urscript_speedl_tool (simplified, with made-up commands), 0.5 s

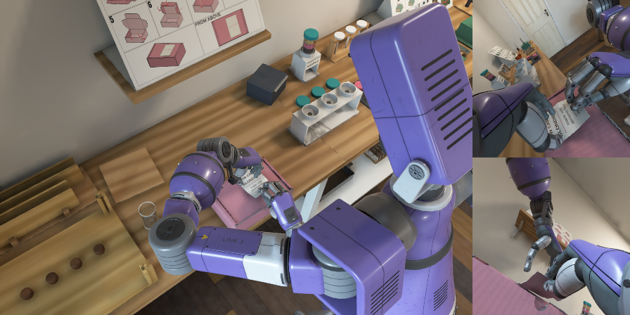R 100 1020 615, -46 38 80, -19 -93 33, 0, tips 16 40 124, 21 52 125, 4 55 125, -12 52 121. L 53 1010 657, 0 100 -1, -81 0 -59, 37, tips 15 -21 124, 21 -73 126, 4 -73 125, -12 -74 122. Base. Camera 1121, 2 81 59, 100 -2 0

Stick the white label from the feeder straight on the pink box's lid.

right: speedl(in_tool([0.000, 0.000, 0.000, 0.00, 0.00, 0.00]), a=5)
right: rq_move(255)
right: set_thumb([0.000, 0.000, 0.000])
right: set_index([0.000, 0.000, 0.000])
right: set_middle([0.000, 0.000, 0.000])
right: set_ring([0.000, 0.000, 0.000])
left: speedl(in_tool([0.000, -0.029, 0.049, 0.00, 0.00, 0.00]), a=5)
left: rq_move(155)
left: set_thumb([0.000, 0.000, 0.000])
left: set_index([0.000, 0.000, 0.000])
left: set_middle([0.000, 0.000, 0.000])
left: set_ring([0.000, 0.000, 0.000])
set_base([0.000, 0.000, 0.000])
